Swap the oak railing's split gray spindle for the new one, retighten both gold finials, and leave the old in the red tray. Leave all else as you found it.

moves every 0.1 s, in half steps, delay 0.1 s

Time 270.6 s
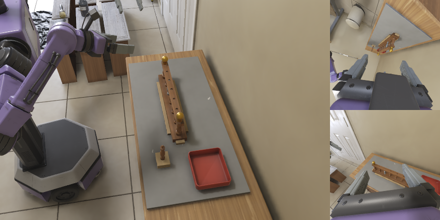C548 R465644456571547553565486425094e379662374 L461677569530561426588512546094e366615610

hold
B505500495
B517500482
B532499464
R510506499 L510506499 B546498448
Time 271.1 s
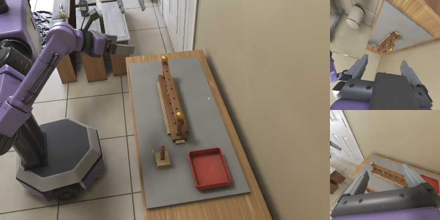C548 R466643454573547550562486423094e379662374 L466676566528561426589512543094e370615610

R510506497 L512506497 B556497438
B559497435
L501500496 B556497439
B547498448
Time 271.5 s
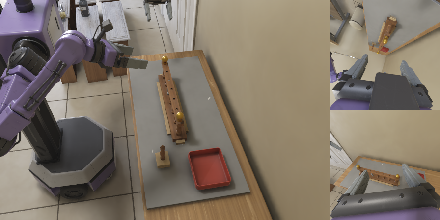C548 R480644436580547537548486413094e379662373 L499677547514561422596513527094e409615607

B534499462
L494496502 B518499480
R494496502
R493496505 L491494505
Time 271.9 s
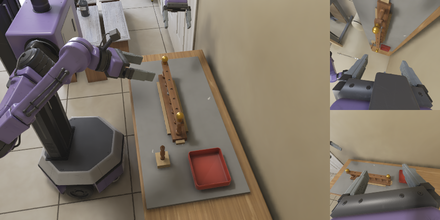C548 R486644425583548529540487409094e378663372 L515677533506561421598513518094e435615601

hold
hold
hold
R502500499
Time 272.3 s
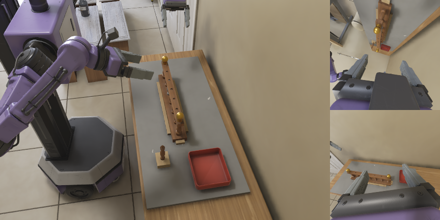C548 R485644426583547530540486409094e379662372 L514677535507561421598512518094e435615602

hold
hold
hold
hold
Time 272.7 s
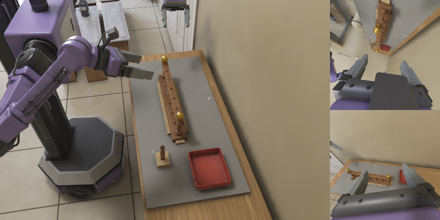C548 R485644426583547530540486409094e379662372 L514677535507561421598512518094e435615602

R503496501508502504460 L505496492498506488460
R506490504519504506460 L512492481493512475460
R515482507536510512462 L527486462487524447460
R523474511554514519500 L539480445484534423486
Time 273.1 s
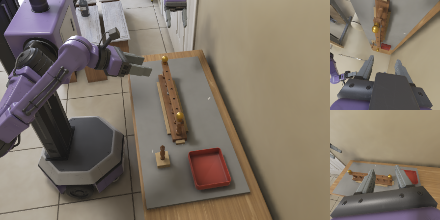C548 R485643426583547531539492408048e379662372 L515676533508559420599505514052e435615602

R531466514567518526500 L549474431483538402500
R533462515576520534500 L553470425484536389500
R533460515580522537500 L556466422489530383500
R533460515579522541500 L556464422492520381500
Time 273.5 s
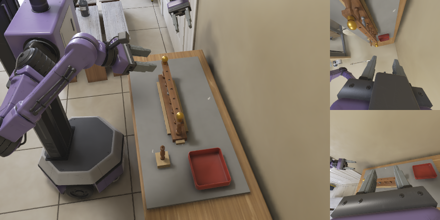C548 R490638428579546540529530409048e385660372 L522672522518545412590457496048e439622604

R533460515576524544500 L557462423498508384500
R534462517576524549500 L555462424500494389500
R535464515573526552500 L552464432500480408500
R535468515569528553500 L546466440500466432500
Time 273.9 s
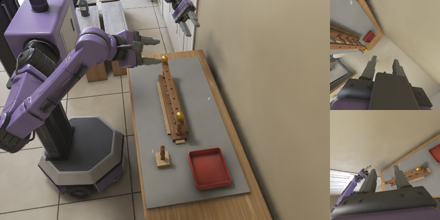C548 R495632431574546550506569428048e392655372 L531667510536526410548413493048e443632606

R535472515564530557500 L536468455495454463500
R533476513560532559500 L526472467490446491500
R532480512557534562500 L518476479479440518500
R532486512553538563500 L508482486469436537500
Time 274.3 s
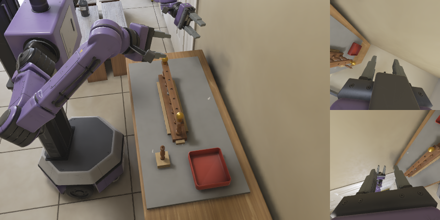C548 R501628433567550555472586457048e401650373 L537662503560515421530405504048e446642606

R531494510550540567500 L500488494461434555500
R531504510546544568500 L494492500455430568500
R530516506540546568500 L484498508455426581500
R529526504534550569500 L471506513462424589500
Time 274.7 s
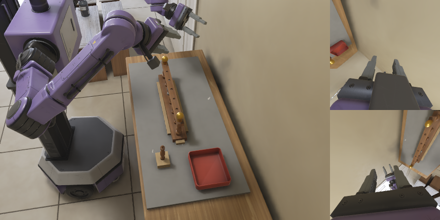C548 R506627435560557556436576490048e409644375 L537660502579521443548420537048e448645604

R529540502528552569500e547476523 L458516518483434592500
R526554501522556571500e545478524 L444524523507450587500
R525574499516558571500e545484524 L435532526534478579500
R522590496510558569500 L427538527554508570500
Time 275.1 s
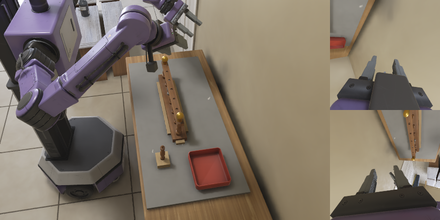C548 R510633435550570550414547521048e416640379 L531662505577555467561451562048e449635597

R519606495503556567500 L426542525565538559500
R514616493498554563500 L430544524567562550500
R512622491491550557500 L436548522565580542500
R507624491485546552500 L441552524560590535500
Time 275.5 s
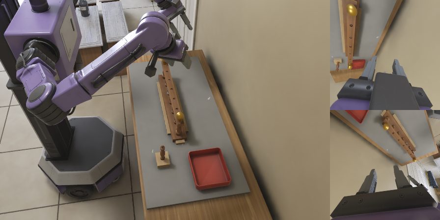C548 R513650434536585539414514549048e422638382 L520669508550584480584457533048e448627591

R505626492483540547500 L444556523556600530500
R503624490479534542500 L446560522551608528500
R503624490477530536500 L448566521546616526500
R500622489476526532500 L450572521541620523500
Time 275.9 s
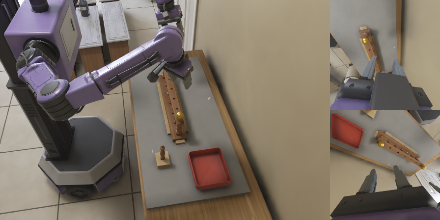C548 R514669433520595525425499566048e428638386 L512678512526596487592471473048e448625588

R501620491474524529500 L454578519534622524500
R498616490475520524500 L456580520529622521500
R498602490475516520500 L462576518522610520500
R497586492478512517500 L469568516516596515500
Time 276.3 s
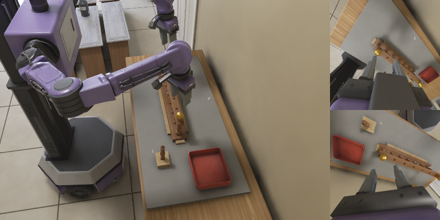C548 R514688431507599510434497575048e434639390 L504690515508600495558491419048e450627585

R498562494483508511500 L476552511510572511500
R497542497489504506500 L483538506507550508500
L491520503504528505500
hold
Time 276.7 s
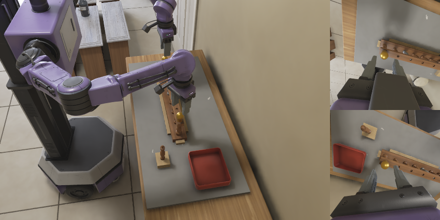C548 R514698430501600501438500578048e438641393 L501698516500600499523499403048e452630584

R500502500498500501500
hold
hold
hold
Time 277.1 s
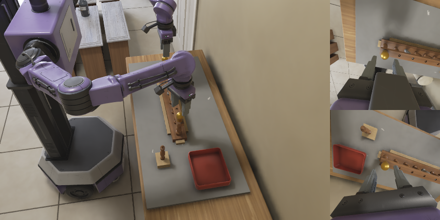C548 R514699430500600500438500578048e438641393 L500699516500600500520500402048e452630584

L500500500
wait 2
R500518500 L500518500
R500536500 L500536500
R500552500 L500552500
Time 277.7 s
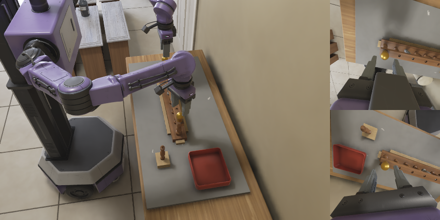C548 R514700430500600500438500578048e438641393 L500700517500600500520500402048e452631584

R501558502 L500558500
R501558502502500499500 L500558500
R499554503 L498554501
R498538501 L500538500
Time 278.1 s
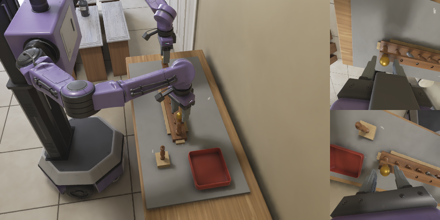C548 R514708430500600500438500578048e439644393 L501708516500600500520500402048e454635584

R498522501 L498522501
L500508500
R500502500500500500460 L500502500499500498460
R500500500500500500460 L500500500499500498460
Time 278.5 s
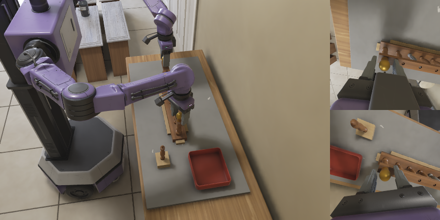C548 R514712430500600500438500578046e439647392 L500712516500600500520500402048e454637584

R500500500500500500469 L500500500500500500460
L500500500500500500490
L500500500500500500490
L500500500500500500490
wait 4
R501500502500454500500 L500500500500454500500
R501500502500408500500 L500500500500408500500
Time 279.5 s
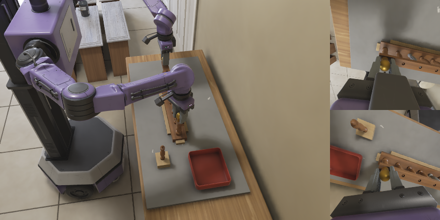C548 R514712430500600500438500578028e439647392 L500712517500600500520500402028e454637584

R501500502500366500500 L500500500500368500500
R501500502500350500500 L500500500500352500500
R501500502500346500500 L500500500500346500500
R500500500500344500500e501496502 L500500500500344500500
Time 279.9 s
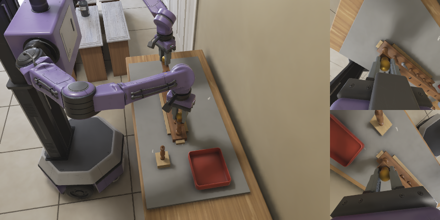C548 R514712430500600501406500533028e439645393 L500712517500600500569500427028e454637584

R500500500500344500500 L500500500500344500500
R500500500499342498500 L500500500500344500500
R500500500499344498500 L500500500500344500500
R501500502499344498500 L500500500500344500500
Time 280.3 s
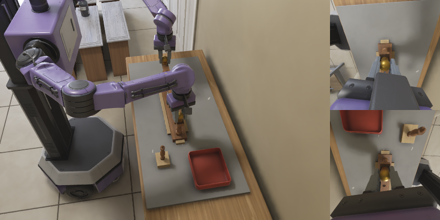C548 R514712430500600500412500452028e440644393 L500712517500600500600500502028e454638584

R501500502499344498500 L500500500500344500500
R501500502502344499500 L500500500500344500500
R500500500502344499500 L500500500500344500500
R500500500502344499500 L502500499500344500500
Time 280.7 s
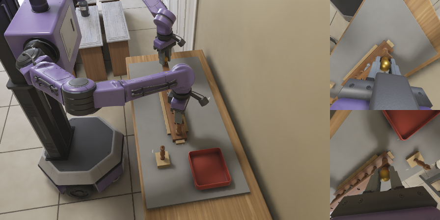C548 R514712430500600500476500403028e440643394 L500712517500600500565500576028e455640585

R500500500502344499500 L502500499500344500500
R500500500502344499500 L502500499500342500500
R500500500502344499500 L500500500500342500500
R500500500502344499500 L500502500500344500500e503522508
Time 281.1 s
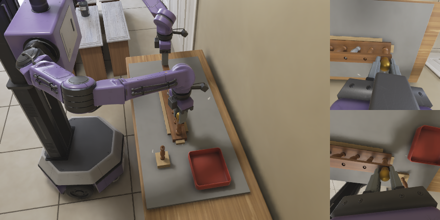C548 R514712430500600500556500417028e440641394 L500712517500600500488500599028e455641585

R500500500500344500500 L500502500500344500500
R500500500500344500500 L500502500500344500500
R500500500500344500500 L500502500500344500500
R500502500500344500500 L500502500500344500500
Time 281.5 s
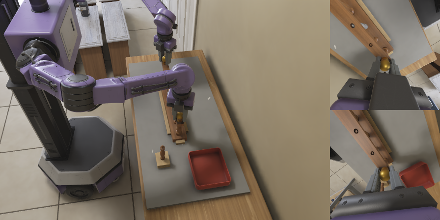C548 R514712430500600500597500476028e440640395 L500712517500600500424500565028e455644586

R500502500500342500500 L500502500500344500500
R500502500500350500500 L500502500500352500500
R500502500500390500500 L500502500500390500500
R500502500500436500500 L500502500500436500500
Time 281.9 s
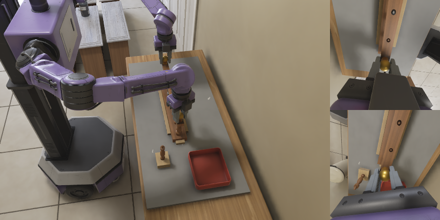C548 R514712430500600500577500564028e440639395 L501712517500600500402500478028e456647587

L500502500500472500500
hold
hold
hold
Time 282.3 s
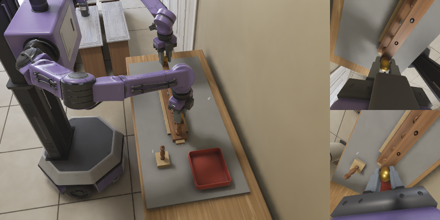C548 R514712430500600500556500583028e440639395 L501712517500600500413500452028e456648587

R500502500500546500518e499508496 L500502500500546500518
R500502500500594500500 L500502500500594500500
R500502500500632500500 L500502500500634500500
R501498502500648500500 L500498500500650500500
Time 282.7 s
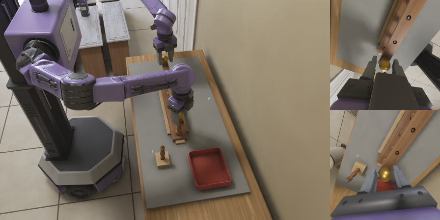C548 R514712430500600500569500572046e440639395 L501712517500600500406500467046e456647587

R500498500500654500500 L498498501500654500500
R500498500500656500500 L500498500500654500500
R500500500500656500500 L500500500500654500500
R500500500500656500500 L500500500500656500500
